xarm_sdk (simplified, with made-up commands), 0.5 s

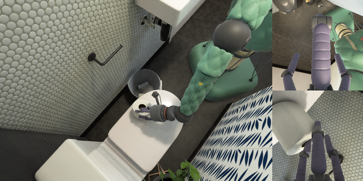R 331 -794 605, -31 -74 -59, 69 -61 40, 36. L 430 180 993, 0 0 -100, 0 -100 0, 102. Camera 493 -793 1460, -32 0 -95, 21 98 -7
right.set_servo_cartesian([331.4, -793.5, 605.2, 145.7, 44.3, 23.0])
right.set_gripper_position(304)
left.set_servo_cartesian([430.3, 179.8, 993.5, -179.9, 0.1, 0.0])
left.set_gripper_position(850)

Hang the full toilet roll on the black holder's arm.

right.set_servo_cartesian([331.5, -793.9, 625.7, 145.3, 44.4, 22.8])
right.set_gripper_position(231)
left.set_servo_cartesian([430.2, 180.0, 993.6, -180.0, 0.1, 0.0])
